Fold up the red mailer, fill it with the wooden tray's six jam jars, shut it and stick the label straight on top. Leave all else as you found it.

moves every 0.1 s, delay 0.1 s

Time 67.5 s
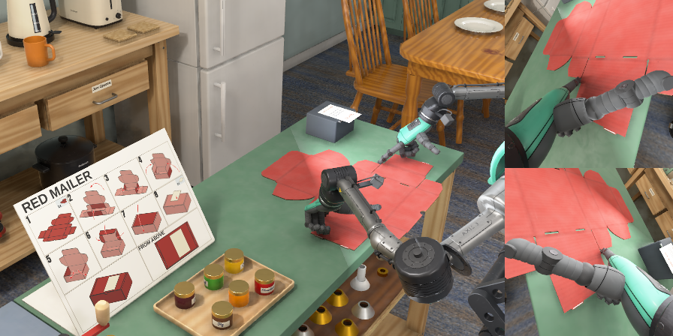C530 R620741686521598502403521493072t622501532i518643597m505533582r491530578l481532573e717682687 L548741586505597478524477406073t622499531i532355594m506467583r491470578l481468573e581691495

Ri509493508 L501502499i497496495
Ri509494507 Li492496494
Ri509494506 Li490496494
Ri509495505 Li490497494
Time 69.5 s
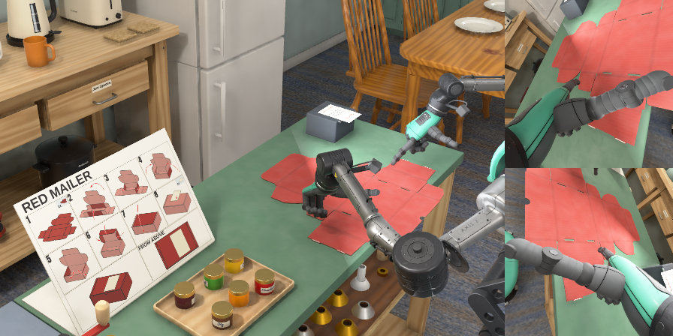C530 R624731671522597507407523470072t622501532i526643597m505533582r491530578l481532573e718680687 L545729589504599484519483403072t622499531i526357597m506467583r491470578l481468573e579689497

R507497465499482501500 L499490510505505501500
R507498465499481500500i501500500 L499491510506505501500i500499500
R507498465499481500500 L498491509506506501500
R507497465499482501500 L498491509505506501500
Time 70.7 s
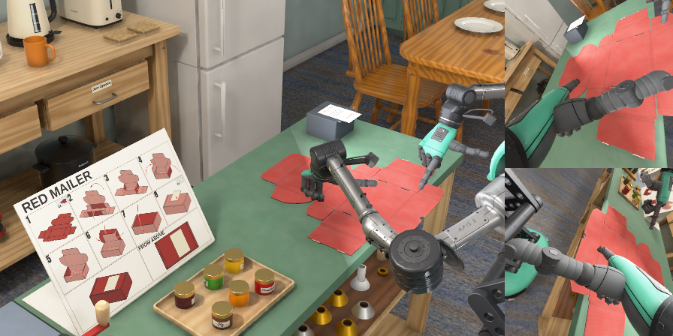C530 R628729649515598514427521435072t622501532i527643597m505533582r491530578l481532573e715682687 L544723595501600495506495400073t622499531i527356596m506467583r491470578l481468573e578690499

R500500500 Li500498497
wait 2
R500500500 Lt492509530i496524521m499478531r497477534l498489525
Lt473516558i495538527m498427543r493428545l492453538
Lt445517572r497435536l491432525
Lt417507560r500456509l495446504
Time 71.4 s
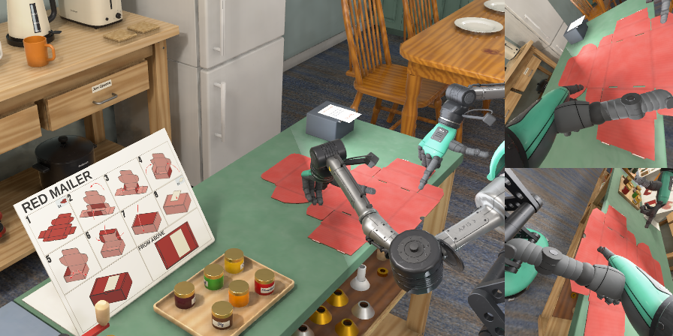C530 R628729649515598514427521435072t622501532i527643597m505533582r491530578l481532573e715682687 L544723595501600495506495400094t606512575i522385620m504423625r487426623l477439608e578690499

Lt421497535r502485498
Lr500489498l500491496
Ll499494497
Lt494498501l500496498
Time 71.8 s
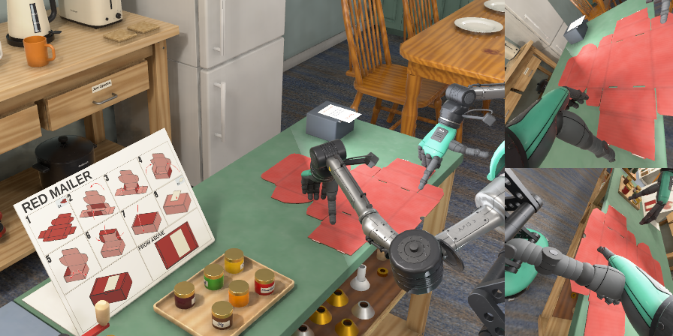C530 R628729649515598514427521435072t622501532i527643597m505533582r491530578l481532573e715682687 L544723595501600495506495400096t517513623i522394624m504394626r487394622l472397603e578690499

Lr500499500
R500500499 L498498502500497498500t499495501i499509501m500505499r500505500l500504502
R500502498 L495495505501492493500t499489501i499514501m500510499r500511500l500508504
R500503497 L492493507501488490500t499487502i500507501m500512500r500512500l500508504
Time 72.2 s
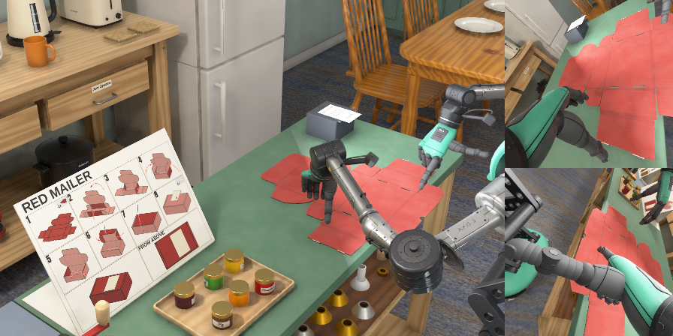C530 R628730649515598514427521435072t622501532i527643597m505533582r491530578l481532573e715682687 L543722596504600495509495401096t515510623i521400625m504397625r487397622l472399604e577690501

R500503496 L491493508501486488500t500490501i500505500m500506500r500505500
R500502496 L491493508501486488500t500498500i500501500m500500501r500504500l501500500
R500502496 L491492508501486488500t500499500i500506500m500502500l501502501
R500503496 L491492508501486488500t500503499i500501500r500501500l500499500
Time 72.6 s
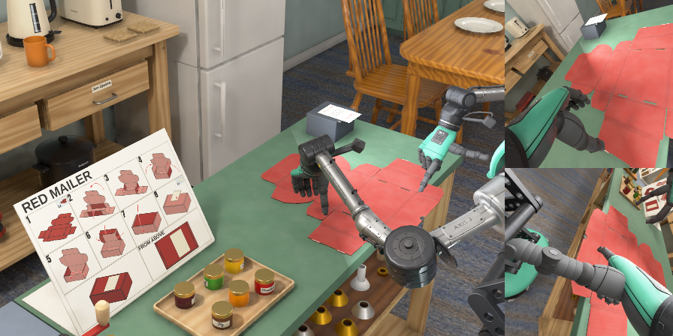C530 R628731647515598514427521435072t622501532i527643597m505533582r491530578l481532573e715683687 L540719599522598500528494404078t515499625i521408626m504404626r487406622l472404607e576691506

R500503496 L491492508501486488500t500500499m500503500r500501500l500502501
R500503496 L491492507501486489500
R500503496 L491492507502486489500t500498500i500502500m500502500
R500503496 L491493507502486488500t500487501i500507500m500505500
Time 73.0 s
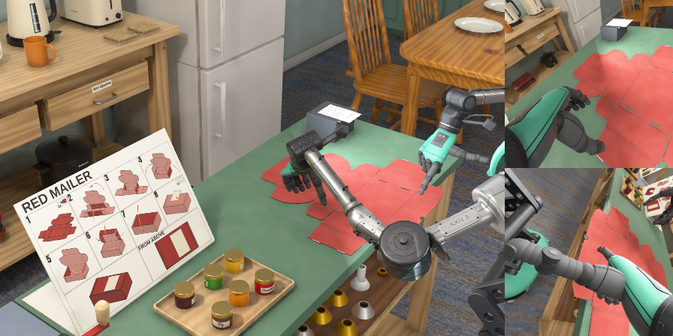C530 R628732646516598514427521435072t622501532i527643597m505533582r491530578l481532573e714684687 L537716603538592508546489412076t515500624i521409626m504408625r487407622l472406607e574691510

R500502496500499500500 L491493507501486488500t500498500i501500500m500501500
R500502497 L492493508501486488500t500502500i500497500m500499500
R501502497e499498501 L492493507501486489500t500506499
R501503496 L492493507501486489500
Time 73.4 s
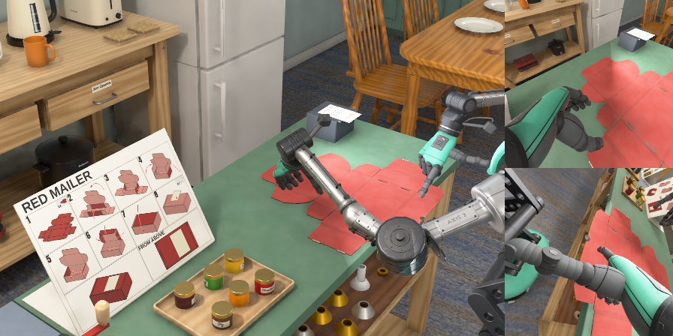C530 R628733644516598514428521434072t622501532i527643597m505533582r491530578l481532573e713684687 L534713606551584520560481422072t515497625i521410626m504409625r487407622l472406607e573691514

R500502496 L492492507501486488500
R500502496 L492493507501486488500
R500503497 L492494507501486488500
R500503497 L492493507501486488500
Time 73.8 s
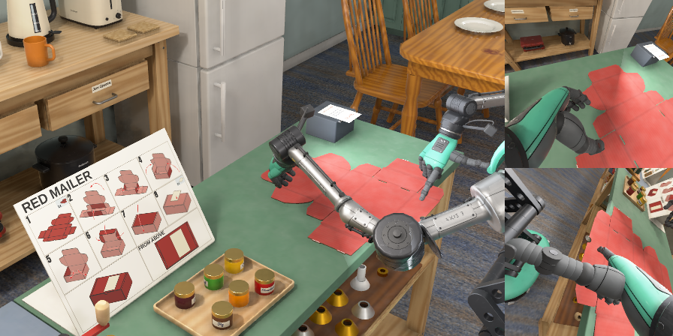C530 R628735643515598514427521434072t622501532i527643597m505533582r491530578l481532573e713685687 L530709610560573533571471436075t515498624i521409626m504409625r487407622l472406607e573691517

R500502496 L493493507501486489500e499497503
R501502496 L493493507501486489500e499497502
R501503496 L493493506501486488500
R500503496 L493494507502486488500
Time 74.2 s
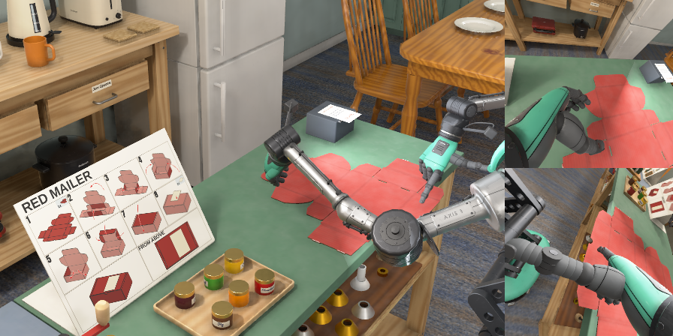C530 R628736641515598514427521434072t622501532i527643597m505533582r491530578l481532573e713685686 L527706613563562547576459450075t515498624i521409626m504409625r487407622l472406607e572690519

R499502496 L493493507502485488500
R500503496500499500500 L493493507501485488500
R501503496 L493493507501486488500
R500502497 L493493507501486488500
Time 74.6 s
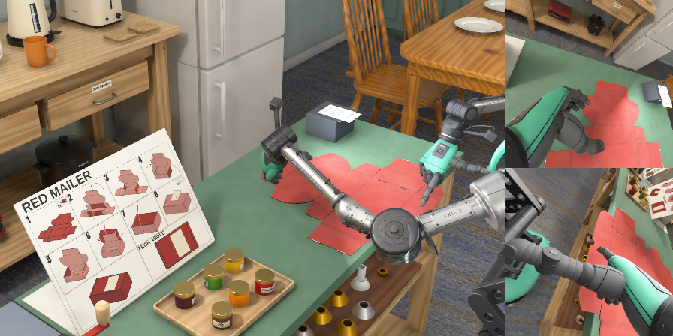C530 R628737639515598514428521434072t622501532i527643597m505533582r491530578l481532573e712686686 L524703617562549562577446466075t515498624i521409626m504409625r487407622l472406607e572690521

R500502497 L494493507501486488500
R500505497 L496503507501489491500
R500509498 L499524506
R500511499 L502534504500498499500
